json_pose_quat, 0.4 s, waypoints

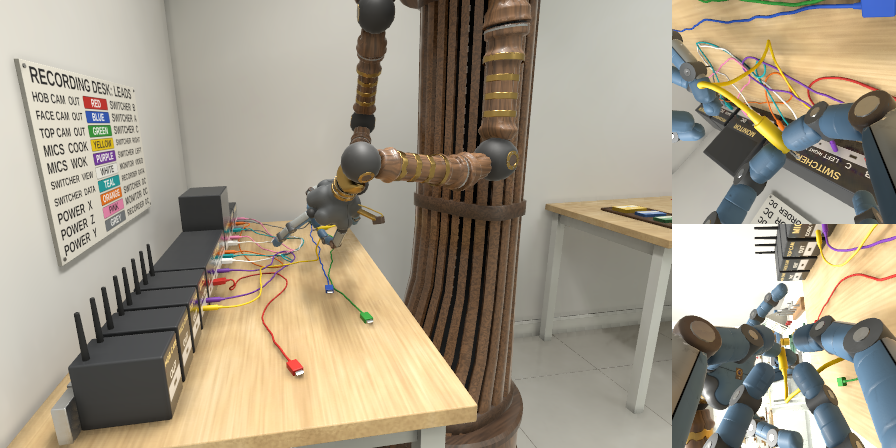R 429 -76 182, 85 50 -15, -45 56 -69, 29, tips 0 -25 179, 24 0 179, 0 24 179, -25 0 179. L 492 30 164, -5 -74 -67, -5 68 -74, 6, tips 0 12 161, 115 0 177, -1 -13 162, -115 0 177. Base. Camera 990 892 436, -52 -81 -25, -84 55 -3
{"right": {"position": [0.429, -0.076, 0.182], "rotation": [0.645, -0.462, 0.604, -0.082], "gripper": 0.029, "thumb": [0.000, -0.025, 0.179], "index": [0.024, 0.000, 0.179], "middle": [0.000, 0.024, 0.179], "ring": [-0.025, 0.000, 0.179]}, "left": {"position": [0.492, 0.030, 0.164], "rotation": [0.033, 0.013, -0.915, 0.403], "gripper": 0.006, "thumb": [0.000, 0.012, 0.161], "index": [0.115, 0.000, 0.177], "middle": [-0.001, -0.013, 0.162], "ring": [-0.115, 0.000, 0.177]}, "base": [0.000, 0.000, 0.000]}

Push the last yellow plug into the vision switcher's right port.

{"right": {"position": [0.429, -0.076, 0.181], "rotation": [0.645, -0.460, 0.606, -0.077], "index": [0.025, 0.000, 0.179], "ring": [-0.024, 0.000, 0.179]}, "left": {"position": [0.497, 0.028, 0.165], "rotation": [0.039, 0.027, -0.843, 0.535], "gripper": 0.000, "thumb": [0.000, 0.008, 0.158], "index": [0.117, 0.000, 0.176], "middle": [0.000, -0.006, 0.156], "ring": [-0.116, 0.000, 0.176]}, "base": [0.000, 0.000, 0.001]}
